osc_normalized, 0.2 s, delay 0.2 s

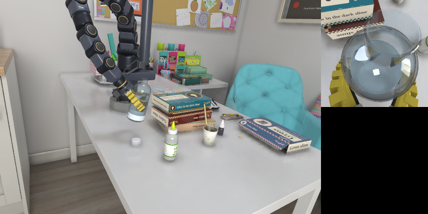R 291 -68 124, 22 63 -74, 96 -28 4, 58. Camera 947 -376 385, -80 49 -35, 49 87 9

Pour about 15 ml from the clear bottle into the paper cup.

[0.098, 0.105, 0.074, -0.132, 0.020, 0.187, 0.31]
